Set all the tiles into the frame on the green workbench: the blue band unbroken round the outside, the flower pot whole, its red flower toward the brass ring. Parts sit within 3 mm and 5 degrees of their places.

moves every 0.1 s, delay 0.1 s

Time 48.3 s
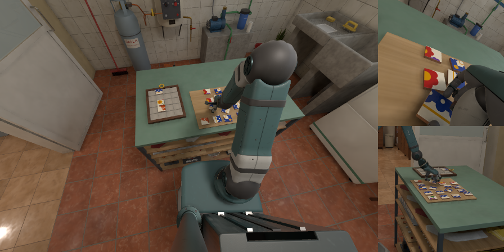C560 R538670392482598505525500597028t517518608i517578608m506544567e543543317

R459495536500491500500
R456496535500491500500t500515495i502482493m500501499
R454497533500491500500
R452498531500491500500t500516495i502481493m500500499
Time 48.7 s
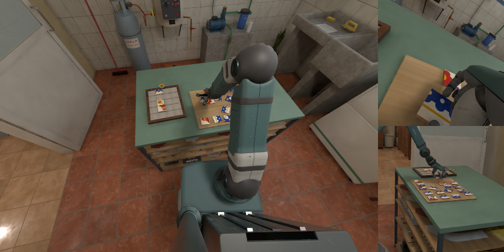C560 R522668406482598502512500599028t517518608i517578608m506544567e536548323

R451499529501491500500
R450499527501492500500t501518494i503480492m500500499
R449499525501492500500
R448500523500492500500t500519493i503479491
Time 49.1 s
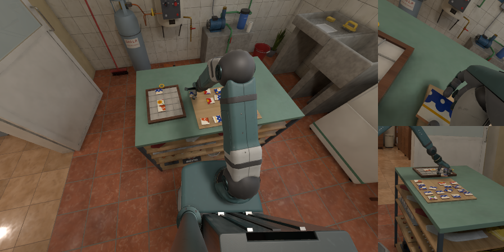C560 R502668418483599500500500600028t517518608i517578608m506544566e527556329

R447501521500492500500
R447501519501492500500t500520493i503478491m500500499
R447501517501492500500
R447501514501493501500t500521492m500500499
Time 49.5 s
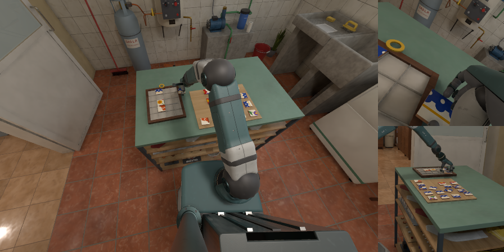C560 R483668426484599498489501599028t517518608i516578608m506544565e520563332

R449502512501494501500t500522491i504477490m500500499
R456503509501494500500
R465504507500495500500t501523490i505476489m500501499
R476504504500497500500
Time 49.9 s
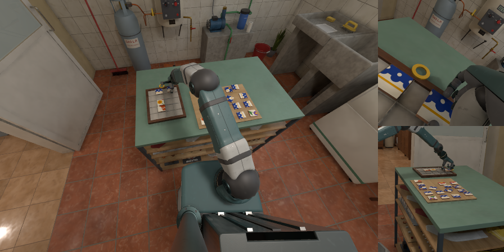C560 R462669431484599496480500598028t517518608i516578608m507544564e512573335

R485503502
hold
R498500500501500501500
hold
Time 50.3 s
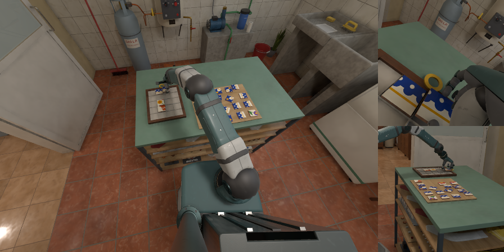C560 R455670432484599496477501597028t517518608i519578609m506545563e508579336

hold
R501503500500501501500t500520491i501477490m500500499
R502506500500502501500t500518493i501480492
R502508500t499516493i501481492
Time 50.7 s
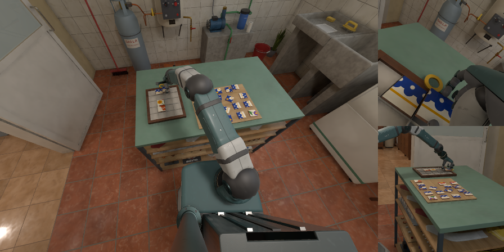C560 R455671432483598497478500598028t518518609i517578608m506545563e508579337

R501507500t499519492i503479491
R500506500t500521491i504477490
R500505500t500520492i504478491
R500504500t499516493i502481493
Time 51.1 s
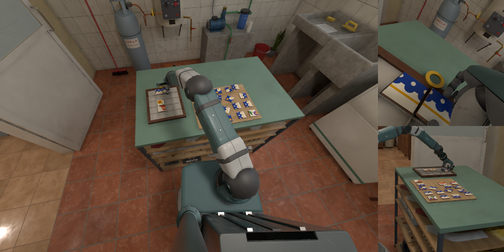C560 R455674432482598497478499598028t517518609i517578608m507545562e508580337

Rt499514494i501484494
Rt499512495i501485495
Rt499511496i502486496
Rt499510496i501487496
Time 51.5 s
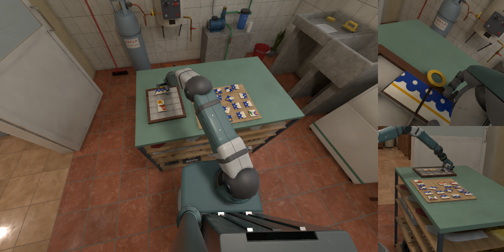C560 R455674432482598497478499598028t517518608i516579608m507545562e508580337

Rt499509496i501488496
Rt500507498i501491498
R501500500t500502499i501497499
Rt500499501i500501502
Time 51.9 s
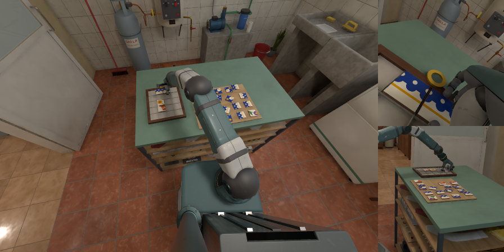C560 R455674432482598497478499598029t516518607i517578608m507545562e508580337

Rt500498501i500502504
hold
hold
R500502500499500500500i499503501
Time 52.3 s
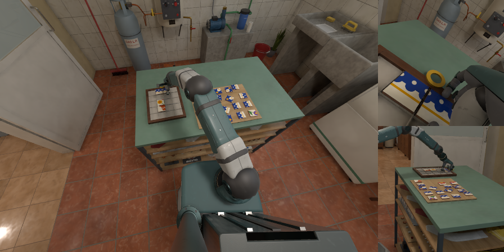C560 R456674432482598497478499598031t516516608i517578611m507545562e508580337

R500501500i499503501
R500499500i499504502
R503493501i499504502
R509487502500501499500
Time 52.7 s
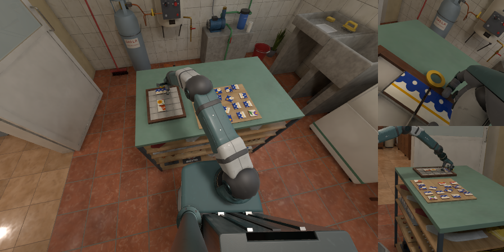C560 R456673432483598497479500598032t516516608i516581613m507545562e509579337

R524485504501501498500t499498502i500500498m500499503
R539487506501501497500t499498501i500498497m500499506
R549491506501501496500
R554494506501501495500m500500506
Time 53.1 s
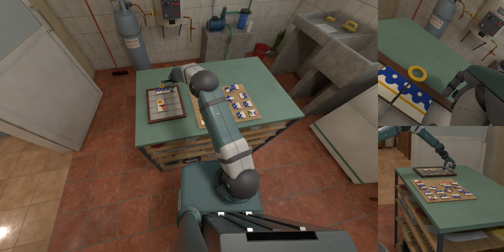C560 R470668434486599498480499598033t516514610i516580610m507544567e515573336

R556496504501501495500m500500506
R558498503501502495500m500499505
R558500501501502495500
R557500499501501494500
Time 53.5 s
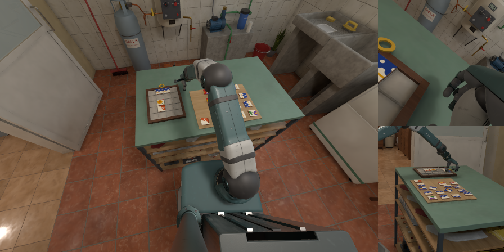C560 R493667436493600501483498598033t515514609i516580610m507543573e524567336

R557501497500501494500m500500501
R557502495500501494500
R556504493500502494500
R553505492500502495500
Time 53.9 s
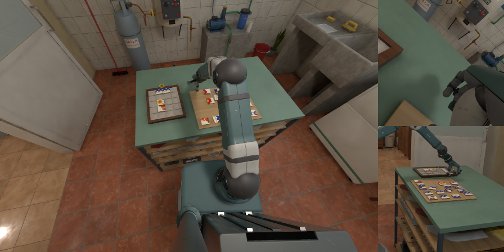C560 R517668434502600501484499599033t515514609i516580610m506543574e533562335

R546506492500501495500
R536507492500501496500
R524507495
R514507497
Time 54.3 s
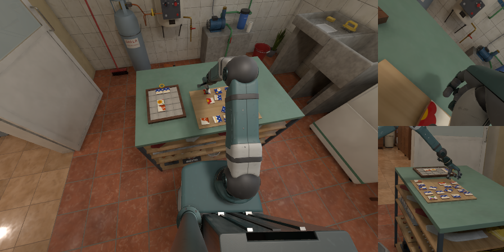C560 R532670431507600501486499599033t515514609i516580610m506543574e539561335

R506505499500500499500
hold
hold
R501499500
hold
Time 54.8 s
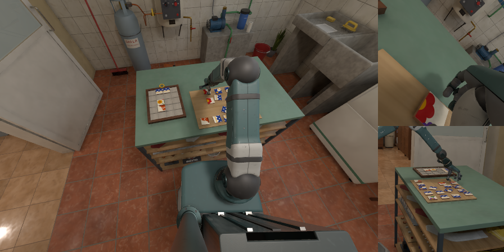C560 R533671431507600501486500599033t515514609i516580610m506543574e540561335

hold
R500505499
R501509499
R501510499
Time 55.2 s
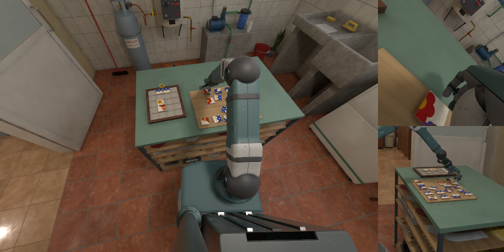C560 R534673430508600501486500599033t515514609i516580610m506543574e540562335

R500508500
R500505500
hold
R500501500t500500499
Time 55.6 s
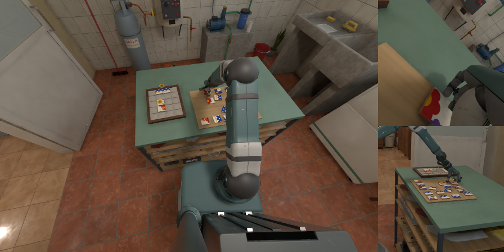C560 R534675430508600501486500599033t515514609i516580610m506543574e540563336

Rt500502500i500498499
Rt501510499i501490497m500500498
Rt500504499i500496499m500500499
Rt500508498i500493499m500500498
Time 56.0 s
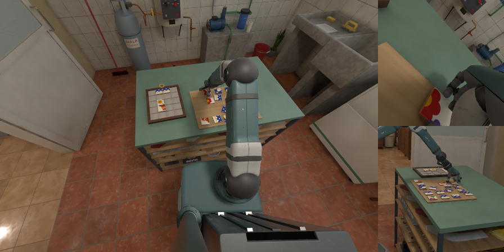C560 R534675430508600502486500599029t516516609i516577609m507543573e540564336

R500500500499501501500t500504499i500497500m500500498
R501500500499505503500t500502499i500498500
R501501500499508506500t500503499m500500498
R501501500500511508500i501497499
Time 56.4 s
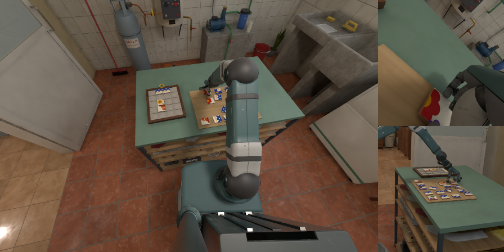C560 R534675430503600500492500600028t515517608i516577609m507543571e540564336

R501501500500512509500
R502501500500513509500t501504499i500496499
R502501500500513509500t501505499i500495499m500500499
R501501500501512509500t501506499
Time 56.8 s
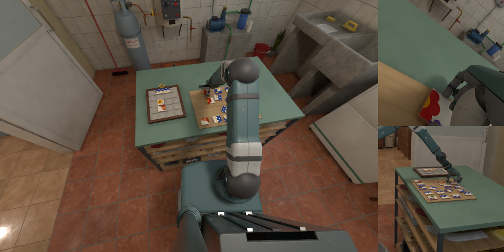C560 R534675430490600501510500599029t515516608i516577609m507543570e541563336

R501501500501511508500i500494499
R501501500501509507500t501507499m500500499
R501500500501506505500t501508499i501493498
Ri501492498m500501498
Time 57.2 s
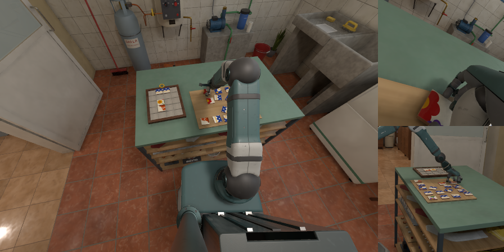C560 R533675431481598504523500597028t515517608i516577609m507543569e541563336

R500498500t501504499i501496499m500500499
R500496500500500500500t500500499i500499500m500500501
R500496500t500499501i500500501
hold
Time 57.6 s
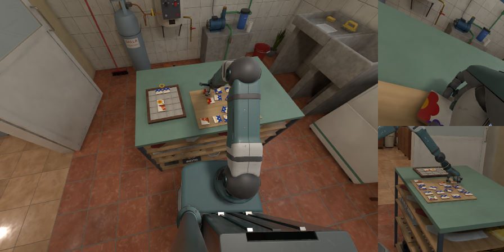C560 R533674430481598505524500597029t516516608i516577609m507544569e541562336

R500500500
R500502500t500499500i500501500m500500502
R500503500i500502500m500500504
R500503500t500499500
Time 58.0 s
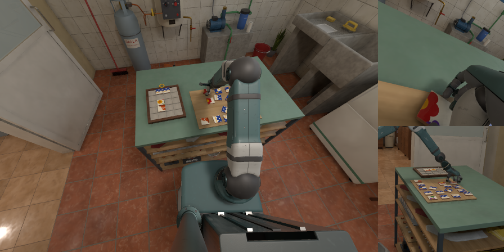C560 R533675430481598505523500597030t515515609i516578610m507544570e541562336

Rt500499500m500500503
hold
Rt501503498i501496498
Rt501504498
hold
Rt500503500i500498499
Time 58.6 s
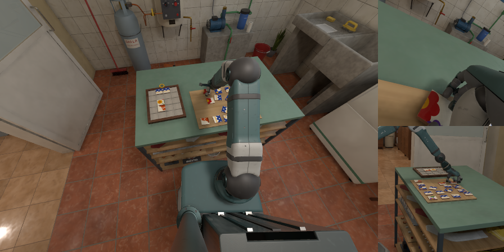C560 R533675430481598505523500597029t516516608i517577608m507544574e541563336

Rt500512498i501489497m500500498
Rt501520495i502481493m500500497
Rt502523493i504479491m500500497
Rt502524492i504478490m500500497
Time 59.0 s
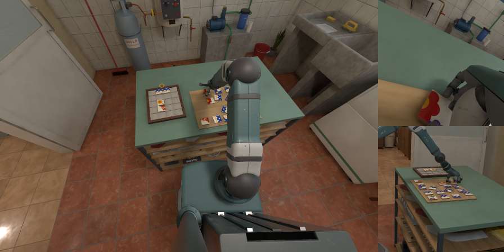C560 R533675430481598505523500597029t516517608i516577608m507544572e541563336

Rm500500497
Rm500500497
Rt501522492i503479491m500500497
Rt500520492i503481492m500500497
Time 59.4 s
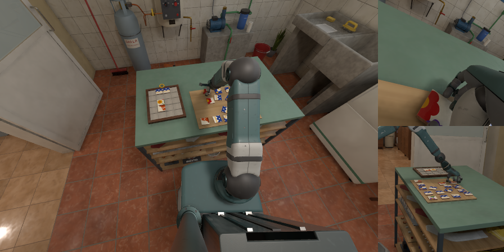C560 R533675430481598504523500597028t517517609i516577608m507544568e541563336

Rt501522492i504480491m500500497
R500500500t501523491i504478490m500500497
R500499500
Rm500501498
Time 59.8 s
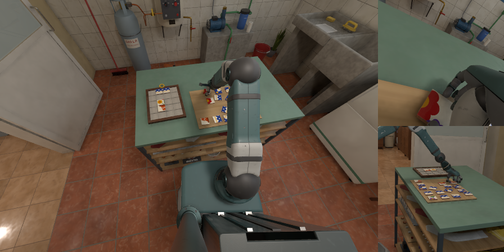C560 R533675430481598504523500597028t517517609i516577608m507544564e541563336

R501497500
R500495500
R498491501
R492487501500499500500
